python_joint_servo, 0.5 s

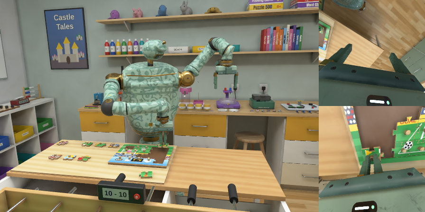R joints 82 9 -89 99 -146 110 67, 417 26 64, 0 1 -100, -23 -97 -1, 11. L joints 25 138 -9 117 163 -91 39, 354 415 359, 0 0 -100, 0 100 0, 110. Torso joints 245. Base. Camera 1691 -174 555, -97 14 -21, 15 99 -2
right.servo_j([1.430, 0.162, -1.552, 1.735, -2.541, 1.928, 1.175])
right.gripper.move(0.011)
left.servo_j([0.435, 2.416, -0.165, 2.049, 2.848, -1.595, 0.677])
left.gripper.move(0.110)
torso.move(0.245)
base.move(0.000, 0.000, 0.000)

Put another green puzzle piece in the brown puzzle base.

right.servo_j([1.419, 0.157, -1.555, 1.724, -2.548, 1.916, 1.180])
right.gripper.move(0.000)
